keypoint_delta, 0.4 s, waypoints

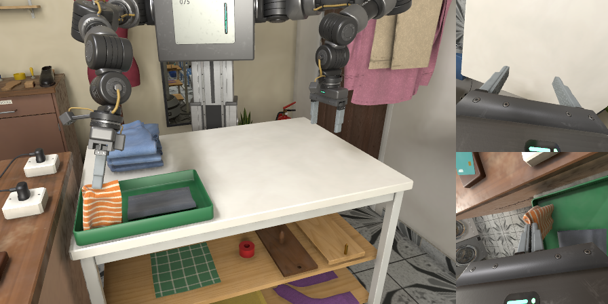R -295 358 654, -15 90 -42, -27 37 89, 2. L 300 363 1019, 0 100 0, -52 0 85, 90. Base. Camera 1313, -1 41 91, 100 2 0

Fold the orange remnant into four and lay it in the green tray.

R498505502498501504501498496 L500500500 B500500500
